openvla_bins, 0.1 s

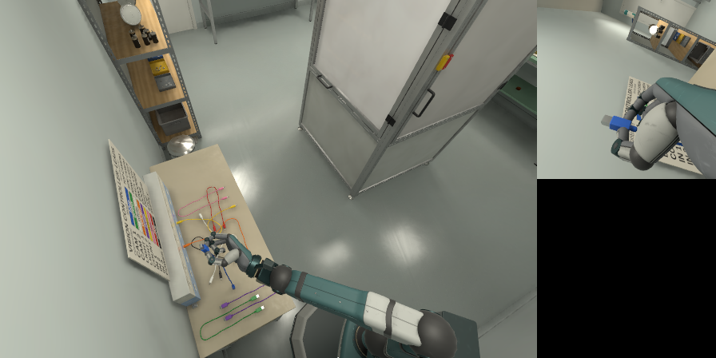R -181 197 679, -92 1 -40, -29 -68 67, 4, tips 17 33 107, 18 59 109, 7 45 62. Base. Camera 1283, 1 -54 -84

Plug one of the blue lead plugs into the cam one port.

128 129 130 128 128 128 0 128 128 128 128 128 128 128 128 128 128 128 128
